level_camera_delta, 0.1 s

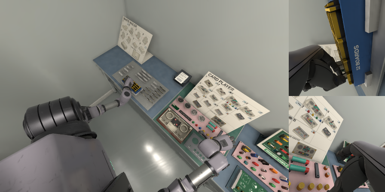R 488 731 31, 39 92 3, 89 -38 26, 96, tips 15 -12 123, 26 105 124, 5 106 125, -16 106 122, -40 102 103. L -172 783 533, -59 36 73, -76 5 -64, 0, tips 22 -38 125, 21 -53 124, 5 -36 73, -11 -33 67, -26 -32 63. Base. Camera 869, 0 90 43, 100 0 0

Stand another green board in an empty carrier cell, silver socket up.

R500500500 L500501499500500500500t501497499i500502499m500501500r500500500l500500499 B500500500
